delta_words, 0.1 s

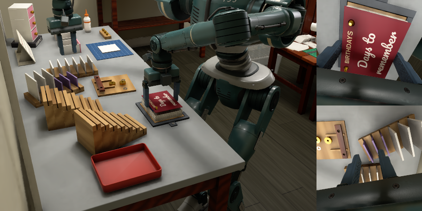R -322 483 1216, 0 100 1, -87 0 -49, 34. L 13 618 1093, 0 100 0, 92 0 39, 99. Base. Camera 1464, 0 51 86, 100 0 0

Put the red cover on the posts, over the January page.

R right 0 L down 2 close 6 B500500500
